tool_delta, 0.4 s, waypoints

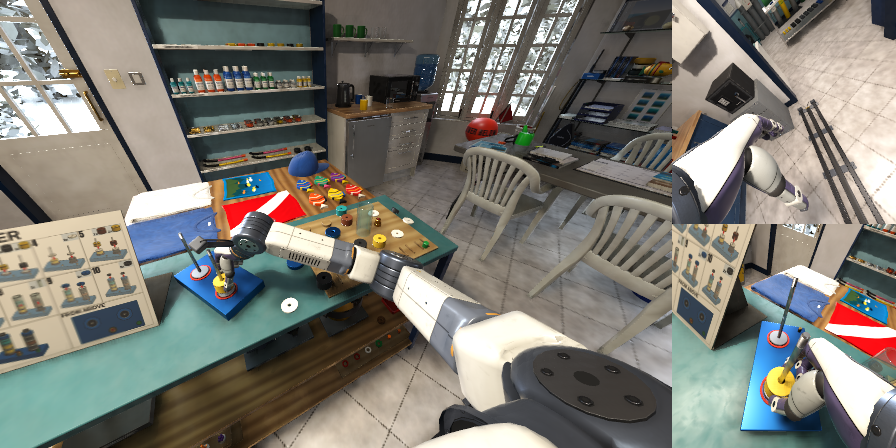R -302 482 392, -26 93 -26, -65 3 76, 26, tips 15 19 124, 15 73 125, 6 45 62, -10 43 56, -22 42 51. L -668 251 -388, 0 100 0, 82 0 58, 96, tips 15 12 123, 21 -106 124, 4 -106 125, -13 -107 122, -28 -104 102. Base. Head -28 37. Camera 555, 0 60 80, 100 0 0

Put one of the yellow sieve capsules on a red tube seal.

R498499506500500500485t501515497i502484497m500499501r500500500l501499500 L500500500
